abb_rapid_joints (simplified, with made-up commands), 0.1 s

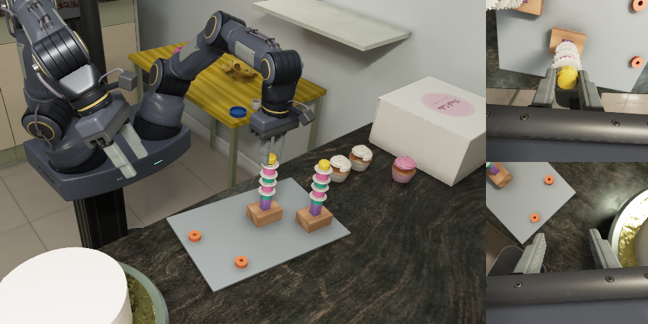R joints -40 23 -58 71 24 74 125, 552 -241 301, 38 29 -88, 61 -79 0, 54. L joints -17 52 7 39 -24 96 -166, 608 87 200, 0 0 -100, -12 -99 0, 27. Torso joints 533. Camera 1161 -596 786, -56 60 -57, 70 71 6
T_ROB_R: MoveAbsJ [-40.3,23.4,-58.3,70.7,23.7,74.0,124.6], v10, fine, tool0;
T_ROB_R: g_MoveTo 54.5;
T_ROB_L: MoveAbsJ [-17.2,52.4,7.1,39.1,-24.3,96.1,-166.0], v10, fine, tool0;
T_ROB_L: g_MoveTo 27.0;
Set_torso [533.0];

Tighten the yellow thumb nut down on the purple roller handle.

T_ROB_L: MoveAbsJ [-17.6,52.3,6.1,39.0,-23.4,96.3,-159.4], v40, fine, tool0;
T_ROB_L: g_MoveTo 42.0;
